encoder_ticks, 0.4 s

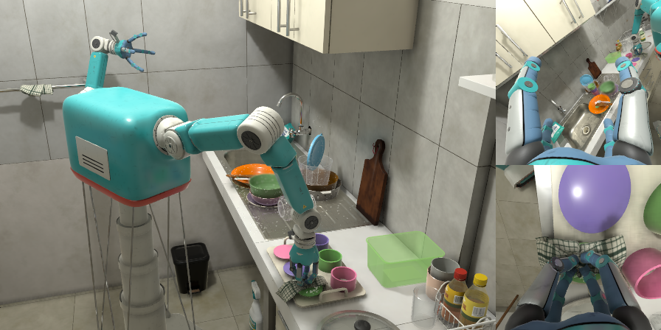R joints 4 113 -73 102 123 -22 45, 137 -657 41, 1 0 -100, 31 -95 0, 2, tips 0 -7 124, 12 0 124, 0 9 124, -11 0 123. L joints 32 57 39 103 -53 90 -100, 362 383 549, 34 -94 -7, -92 -35 20, 126, tips 0 73 123, 73 0 123, 0 -73 123, -73 0 123. Torso joints 497. Base. Camera -841 -1371 921, 66 64 -39, 69 -72 0
2092,3338,1223,3210,3452,1792,2556,2,0,-7,124,12,0,124,0,9,124,-11,0,123,2408,2693,2495,3215,1441,3076,914,126,0,73,123,73,0,123,0,-73,123,-73,0,123,497,0,0,2048

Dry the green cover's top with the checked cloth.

2110,3303,1243,3127,3491,1730,2508,0,0,24,98,-29,0,86,0,-30,85,28,0,87,2409,2693,2495,3216,1441,3075,915,126,0,73,123,73,0,123,0,-73,123,-73,0,123,497,0,0,2048
